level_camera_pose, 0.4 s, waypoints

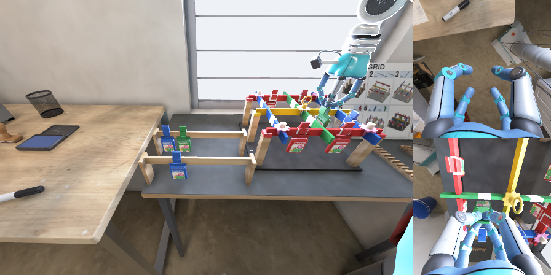R 353 182 398, 1 100 -1, 69 0 73, 7, tips 0 -10 122, 9 0 123, 0 11 122, -10 0 123. L -393 58 10, 0 100 0, 82 0 58, 48, tips 0 31 123, 31 0 123, 0 -31 123, -31 0 123. Base. Head -32 38. Camera 1140, 0 62 79, 100 0 0
R588546349501600499569500573007t500500500i500500500m500500500r500500500 L402514253500600500582500558048t500500500i500500500m500500500r500500500 B500500500 E500500

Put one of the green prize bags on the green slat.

R588547349501600499569500573000t500514491i477500484m500481487r523500485 L402514253500600501582499557048i500500501
